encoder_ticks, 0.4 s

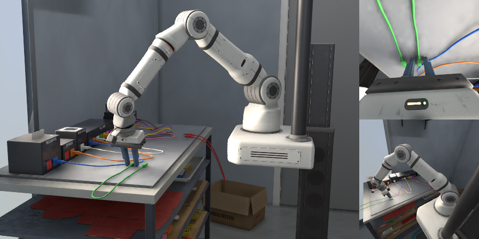R joints -44 49 91 -15 56 150, 480 336 25, -4 -33 -94, 99 -11 0, 23. Torso joints 546. Base. Camera -19 1758 434, 22 -96 -17, -97 -23 0
1550,2600,3086,1877,2691,3756,23,546,0,0,2048

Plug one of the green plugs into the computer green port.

1551,2601,3087,1876,2689,3756,0,546,0,0,2048
